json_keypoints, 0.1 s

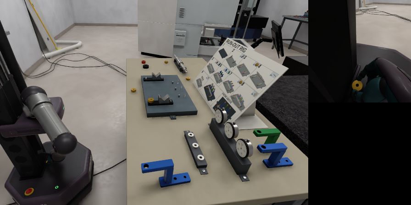R -16 15 279, -57 0 -82, 0 100 0, 11, tips 15 28 124, 16 65 125, 7 44 64, -9 40 58, -20 38 54. Base. Camera 509 -923 1331, 19 82 -55, 98 -20 4
{"arm": {"points": [52.5, 14.6, 377.6, -16.3, -0.6, 279.2, -16.2, 30.8, 279.3], "thumb": [15.0, 27.7, 123.8], "index": [16.2, 64.7, 125.1], "middle": [6.6, 43.7, 64.4], "ring": [-9.3, 39.8, 58.2], "little": [-20.3, 37.8, 54.3]}, "base": [0.0, 0.0, 0.000]}

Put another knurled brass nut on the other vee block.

{"arm": {"points": [65.0, 14.9, 386.0, -3.8, 5.4, 287.6, -3.7, 25.4, 287.7], "thumb": [16.2, 43.0, 119.4], "index": [17.5, 49.2, 120.3], "middle": [6.6, 43.7, 65.1], "ring": [-9.5, 40.0, 57.7], "little": [-20.1, 37.8, 54.1]}}
